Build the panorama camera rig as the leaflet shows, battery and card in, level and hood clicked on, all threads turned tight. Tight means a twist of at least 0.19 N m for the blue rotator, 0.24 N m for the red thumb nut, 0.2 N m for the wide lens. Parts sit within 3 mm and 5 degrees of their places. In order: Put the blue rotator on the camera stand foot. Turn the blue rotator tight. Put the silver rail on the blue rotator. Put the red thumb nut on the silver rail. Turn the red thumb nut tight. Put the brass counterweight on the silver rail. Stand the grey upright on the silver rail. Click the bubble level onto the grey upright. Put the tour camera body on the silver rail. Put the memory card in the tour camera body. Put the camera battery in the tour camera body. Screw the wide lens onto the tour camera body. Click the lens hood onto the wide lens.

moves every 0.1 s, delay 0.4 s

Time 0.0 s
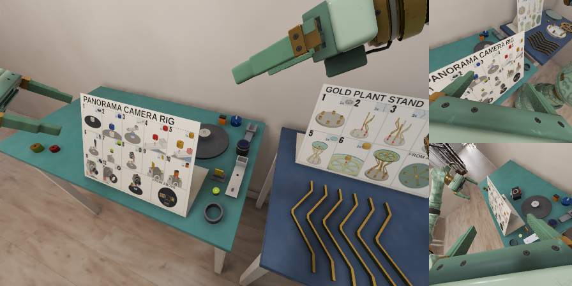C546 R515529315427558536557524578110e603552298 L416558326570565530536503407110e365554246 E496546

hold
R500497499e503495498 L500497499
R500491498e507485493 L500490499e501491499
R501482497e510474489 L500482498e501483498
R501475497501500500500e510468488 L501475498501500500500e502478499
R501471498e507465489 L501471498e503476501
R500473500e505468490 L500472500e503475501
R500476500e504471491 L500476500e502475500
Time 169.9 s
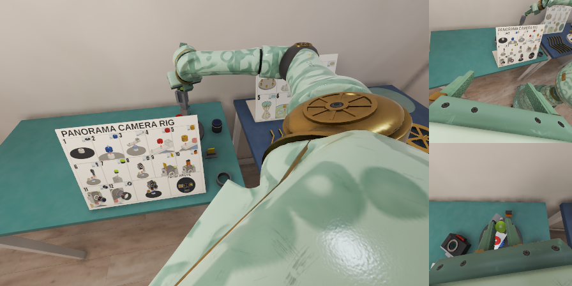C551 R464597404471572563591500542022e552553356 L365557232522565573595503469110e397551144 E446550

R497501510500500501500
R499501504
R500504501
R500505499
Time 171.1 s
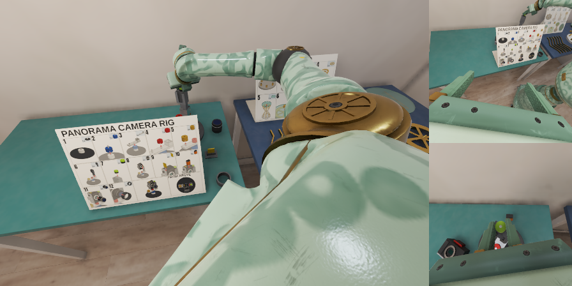C551 R462601410470571563591501542022e548555356 L365557233522565573595503469110e397551144 E446550

R500506500
R500508500
R501510500
hold
R500510500
hold
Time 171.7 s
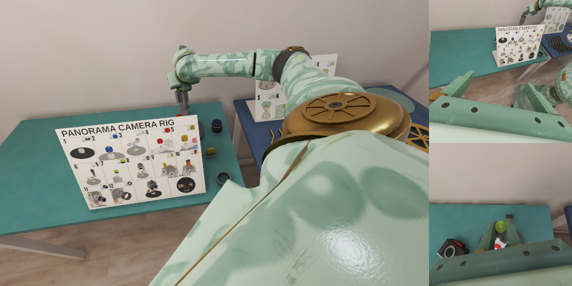C551 R462601410470571564591501541022e548555357 L365557233522565573595503469110e397551144 E446550

R500508500
R501506500
R501502501
R500498500
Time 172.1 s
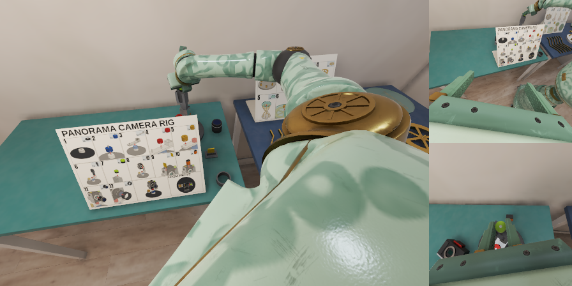C550 R462601411470570564591501541022e548555357 L365557233522565573595503469110e397551144 E446550

R500496500
R500494500
hold
hold
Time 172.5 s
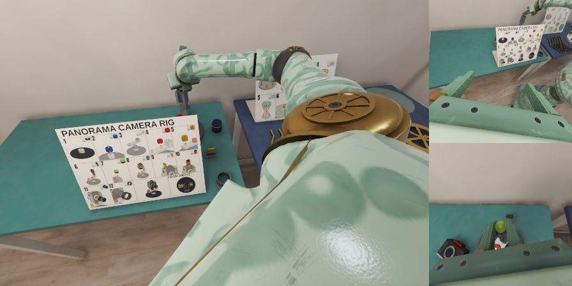C551 R462601410470571564591501542022e548555356 L365557233522565573595503469110e397551144 E446550

hold
hold
hold
R501500499
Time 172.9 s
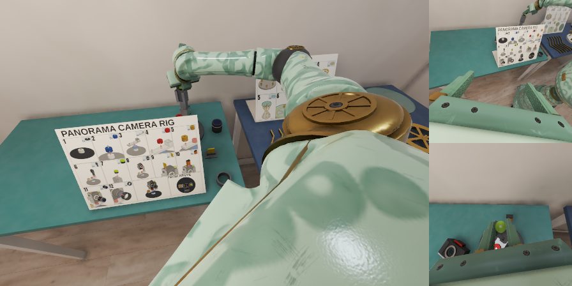C551 R462600410470572563591501542022e548555356 L365556232522565573595503469110e397551144 E446550

R501501499
R501502499
R500502500
R500501500
R500500499500500500515
hold
